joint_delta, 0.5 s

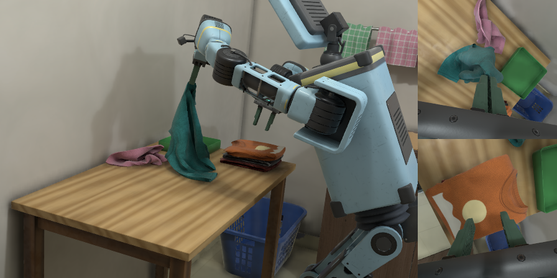R joints 103 64 -72 139 78 -93 -13, 392 -246 963, 24 3 -97, 97 -7 24, 43. L joints 129 -5 -76 52 -100 100 81, 608 -40 1132, 26 0 -97, 41 -91 11, 2. Torso joints 416. Base. Camera -240 1806 1461, 37 -89 -26, -91 -40 8

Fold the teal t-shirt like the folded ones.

R493529483521409590337500 L498500499501500499500501 T501
